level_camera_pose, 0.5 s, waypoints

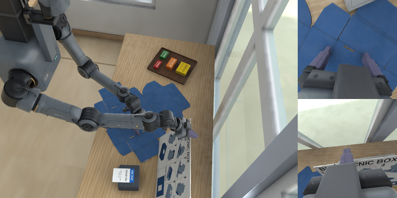R 287 1261 659, 75 65 -6, -8 0 -100, 0. L 30 1525 847, 30 92 -24, -62 0 -78, 94. Base. Camera 2324, 4 82 57, 100 -4 0
R572815415575565494492500400000 L507881462530592476438500422094 B500500500

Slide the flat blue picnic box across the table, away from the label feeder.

R572817415576565494492500400000 L506883462529593477437500422094
